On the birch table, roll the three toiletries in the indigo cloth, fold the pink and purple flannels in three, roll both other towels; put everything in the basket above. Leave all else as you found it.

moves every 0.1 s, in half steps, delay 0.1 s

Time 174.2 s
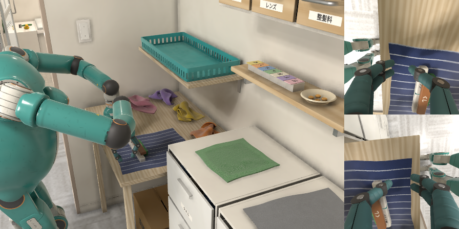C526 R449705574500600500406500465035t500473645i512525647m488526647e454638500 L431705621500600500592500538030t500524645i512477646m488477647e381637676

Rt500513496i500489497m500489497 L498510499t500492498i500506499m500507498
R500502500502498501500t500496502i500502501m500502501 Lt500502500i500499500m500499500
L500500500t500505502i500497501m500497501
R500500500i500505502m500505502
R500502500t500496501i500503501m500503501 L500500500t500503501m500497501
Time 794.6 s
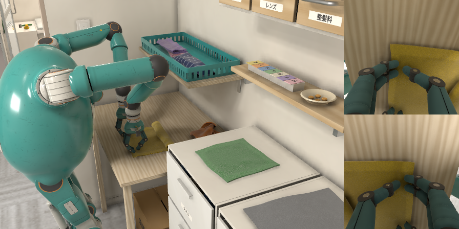C526 R456713604499600503408500462003t500491640i512511643m488511643e486603557 L443713639501600498593499538003t500508640i512489643m488489643e429598687

hold
Rt500501501i500500501m500500501 Lt500500501i500500501m500500501
Rt500509497i500494498m500494498 Lt500492497i500506498m500506498
Rt500515494i500490496m500489496 Lt500486495i500510497m500511497
Rt500514494i500489496m500489496 Lt500486494i500511496m500511496
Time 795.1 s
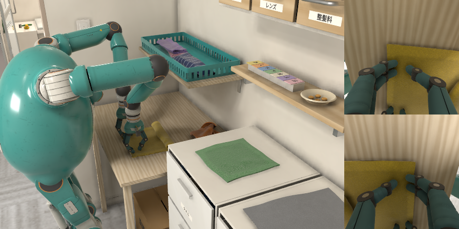C526 R455713604499600503408500462011t500486644i512514645m488515645e486603557 L443713639501600498593499538011t500514644i512486645m488485645e429598687

Lt500490496m500508497
Rt500505499i500494499m500495499 Li500506499m500506499
Rt500504499m500495499 Lt500509506i500495504m500495504
Rt500505499i500495499 Lt500506504i500496502m500496502
Rt500506498i500494499m500495499 Lt500507505i500496503m500496503
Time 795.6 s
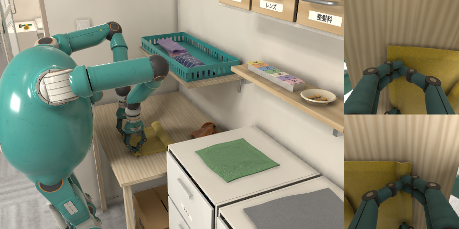C526 R456713604499600503408500462000t500495641i512507643m488507643e486603557 L443713639501600498593499538000t500507642i512492645m488492645e429598687

Rm500495499 Lt500500501i500501500m500501500
Rt500507497i500494498m500494498 Lt500493497i500506498m500506498
Ri500493497m500493498 Lt500486493i500511495m500511495
Rt500507497 Li500510496m500510496
Lt500492496
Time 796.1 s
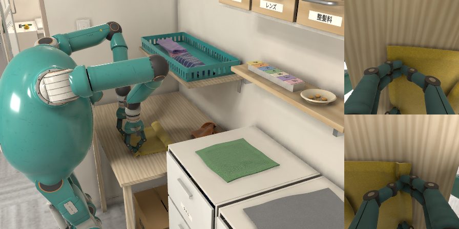C526 R456713604499600503408500462000t500497641i512504643m488506644e486603556 L443713639501600498593499538000t500503642i512496644m488495644e429598687

Rm500493497 Lm500506498
Rt500506498i500495499 Lt500503504i500499503m500499503
hold
Lt500502503i500500502m500500502
Rt500507497i500495498m500493497 Lt500498501i500503501m500503501
Lt500497501i500504501m500504501
Rm500493498 Lt500496500i500504500m500505500
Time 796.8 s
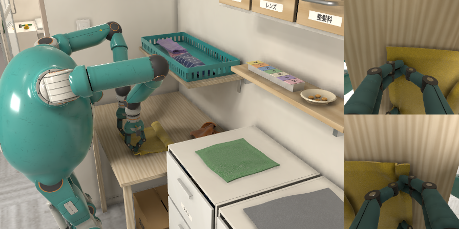C526 R456713604499600503408500462000t500498642i512502644m488504644e486602556 L443713639501600498593499538000t500505646i512497647m488496647e429598687

Rt500506497m500494498 Lt500507500i500492500m500493499
Rt500499500i500501500m500499500 Lt500509499i500490499m500491498
Rt500493503i500506502m500505502 Lt500510499i500489499m500490498
R498502499t500490504i500508503m500508503 Lt500508500i500491500
Rt500490504 L498500499m500499501
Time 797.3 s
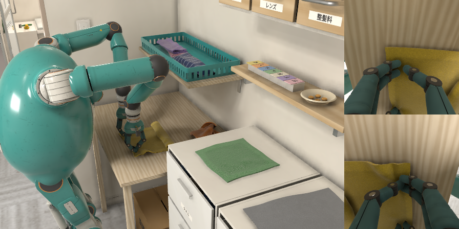C526 R455713604499600503408500462000t500494643i512506645m488506645e486603557 L443713639501600498593499538008t500513645i512489646m488488645e429598687

Rt500494502 Lt500497499i500501500m500502500
Ri500503501 Lt500488496i500508498m500508498
Lt500483493i500513496m500511496
Rt500496500i500506500m500505500
Ri500506500m500506500 Lt500508503i500495502m500494502
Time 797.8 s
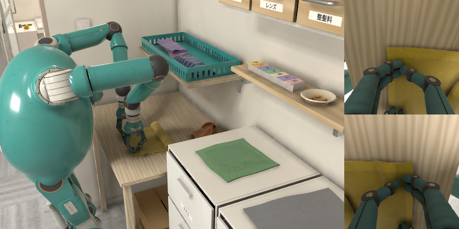C526 R455713604499600503408500462005t500488645i512510646m488510646e486603557 L443713639501600498593499538000t500503641i512495644m488495644e429598687

R498500499t500493500i500509500m500509500 Lt500513505i500490503m500490503
Rt500494501i500508501 L498500499
R498500499t500491501i500510501m500509501 L497500501499500502500t500509502i500492501m500492501
R496502498t500496500m500504500 L497500501i500494501
Rt500497500i500508500m500503500 Lt500507500i500492501m500493500
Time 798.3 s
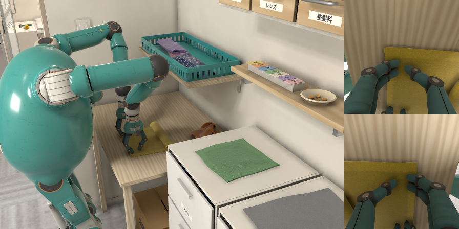C526 R455713604499600503408500462022t500480646i512519647m488519647e486603557 L443713639501600498593500538012t500515645i512487646m488486646e429598687

Rt500498500 L500502500i500492501m500496501
Rt500496500i500508500m500504500 Lt500508500i500491500m500495500
R498500499t500495500 L500504500i500492500
R496500498m500504501 L496504498t500505500m500497500
R493500497t500499500m500502500 L489502495t500504501i500495501
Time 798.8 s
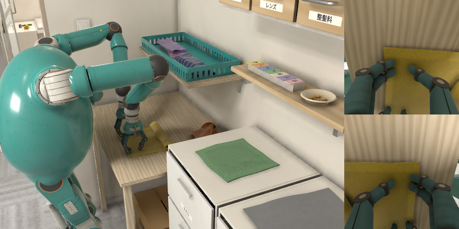C526 R454713603499600503408500462032t500476645i512527646m488523646e486603557 L443713639501600498593500538027t500523645i512478646m488480646e429598687

R488502497t500507498i500496499m500496499 L482502491t500498500i500501500m500502500
R485502495t500514496i500490498m500490497 L476502491t500490497i500507498m500507498
R483500494t500517494i500487497m500487496 L474502490t500483495i500512497m500511497
R483500494 L472502489m500510497
R485500495t500490503i500503502m500507502 L476500491t500492498i500506499m500506499e503504499
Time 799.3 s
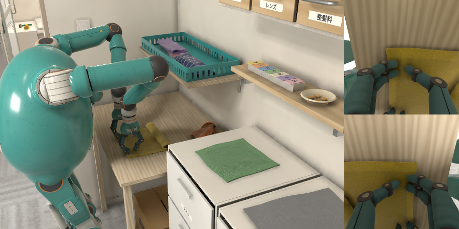C526 R450713602499600503408500462006t500491640i512516644m488512643e485603557 L436713636501600498593500538005t500511641i512487643m488489644e428600688

R487500494t500486505m500510504 L482500491t500499501i500502501e504502497
R493496497 L487496494501500498500t500502501i500499501m500499501e501500498
R498490499t500494502 L496490498t500506503i500495502m500495502
R502486501501500498500 L502486501501500498500t500511503i500491502m500489502
R504484502 L505482503501500498500t500512503i500490502m500488502
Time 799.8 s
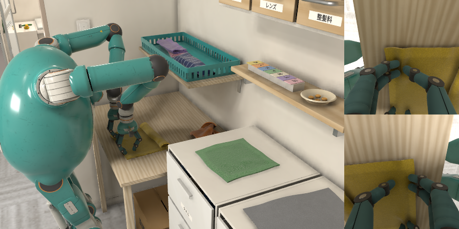C526 R449711601500600503408501462027t500477645i512522646m488521647e485602557 L434711635502600498593499538011t500514643i512485645m488487645e428599688

R515482505501500498500 L517480506t500509502m500491502
R530482512501500498500 L532482513501500498500i500496501
R550484521m500501500 L552484520e496472498
R569486528501500498500 L570484529501500498500t500501500m500499500e498470495
R578488531 L579488533t500501500i500499500m500499500e497480496
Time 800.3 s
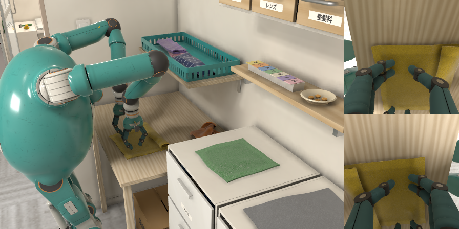C526 R459706605502600504408503462028t500477645i512522646m488522647e486597555 L445706640504600499592497538027t500523645i512478646m488479647e427593688

R578492531501500498500 L579492533e499492497
R572496530 L574496531e501502498
R565500526 L567500527e504512500
R561502525499500502500 L561502525e504516500
R558504523 L557504525499500502500e504520500
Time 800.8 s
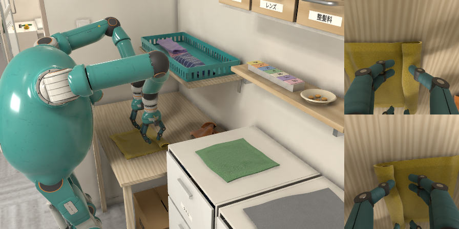C526 R479706613501600504408503462028t500477645i512522646m488522647e486600553 L465705648504600499592497538029t500523645i512477646m488478647e428594687

R550502521500500500500m500499500 L551502520t500499500i500501500
R535504514 L533504514
R521500508500500500500 L520502509500500500500
R507500503
R502500501
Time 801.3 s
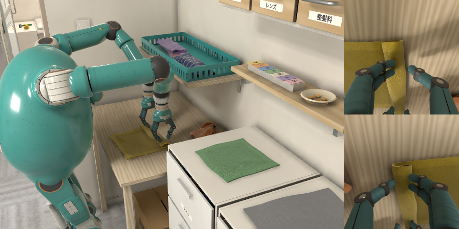C526 R488706617501600503408502462028t500477645i512522646m488522647e486603554 L473706651503600499592498538027t500523645i512478646m488478647e429597687

hold
L500500500
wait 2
R505504503497500507500t500499500m500501500 L500504500497500507500t500501500i500499500
R511510505496500514500t500498500i500502500m500502500 L498510499494500513500t500502500i500498500m500498500
R513514506495500515500 L496514498493500514500
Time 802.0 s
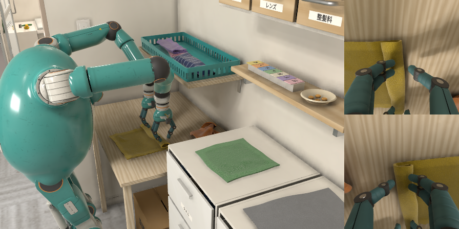C526 R488706617499600502408500462028t500477645i512522646m488522647e486604554 L473706651501600498592500538027t500523645i512478646m488478647e429598687

R509514504495500515500 L498514499491500514500t500502500
R505514503497500512500 L498514499493500510500
R502514501497500505500 L498514499497500505500
R500512500498500504500 L500512500498500504500
R500512500498500504500e497510507 L500512500497500505500
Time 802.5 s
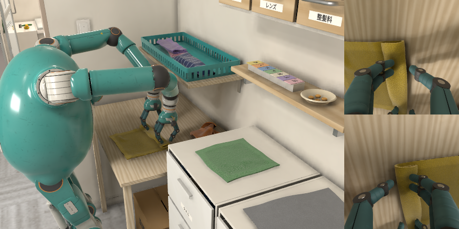C526 R490710618487599498408487462032t500475645i512524646m488523647e486613556 L473710651490599492592512538032t500525645i512476646m488476647e429606687

R502510501498500504500e497508507 L500510500
R500508500497500505500m500499500e497508505 L500508500498500504500m500501500
Rt500504499i500497500m500496499 L500506500497500505500t500496499i500503499m500504499
R498502499498500504500t500503500m500497500 L498502499499500506500t500497500i500503500m500504500
R498500499499500506500i500498500m500498500 L496500498500500504500t500497499i500502500m500502499
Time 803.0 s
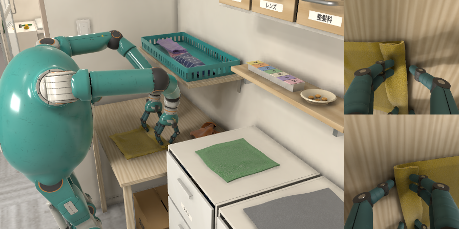C526 R490712618483598497409483462029t500476645i512523646m488522646e485615558 L472712651485598490591518538029t500524645i512477646m488477646e430609687

R496502498499500506500t500508497i500494498m500493498 L496502498498500504500t500493498i500505499m500506498
R496502498498500504500t500514495i500489497m500488496 L496502498498500504500t500499500i500500501m500500501
R496500498498500504500t500515495i500488497m500488496 L496500498498500504500t500495499i500503500m500504500
R496500498498500504500m500490497 L496500498498500504500t500491497i500507498m500508498
R496500498t500508498i500493498m500493498 L496502498498500504500t500486495i500511497m500512496
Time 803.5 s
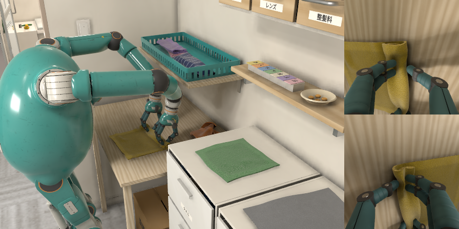C526 R489712617479598495410478463008t500488642i512515644m488513644e485616558 L471712650482598489590521537021t500519644i512481646m488481646e430610686

R496500498499500502500i500493499m500493499 L496500498t500488496i500510497m500511497
R496500498499500502500t500508497i500493498 L496500500499500502500t500491497i500508498m500508498
R496502498498500504500t500508497i500493498m500493499 L497500501t500493498i500508498m500506499
Rt500509497i500493498m500492498 L498500499499500502500t500493498i500508498m500506498
Ri500493498 Lt500492498m500507498
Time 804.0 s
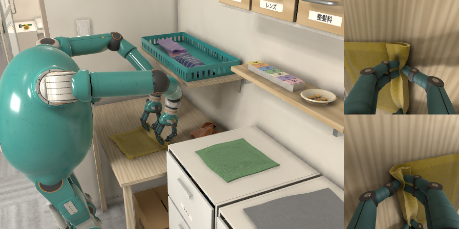C526 R488712617476597494410476463004t500489643i512511644m488510644e485617558 L470712650479597488590524537003t500509642i512488645m488490644e430611686

Rt500510496i500493498 Lt500492497i500508497
Ri500492497m500492497 L499502502t500492497m500508498
Lt500491497i500509497
Rt500510496
R497500496503500493500 L498500499503500493500t500491496m500509497
R495500496505500485500t500511495 L496498498507500486500t500490495i500510496
R495498496506500483500i500492497 L496496498508500484500
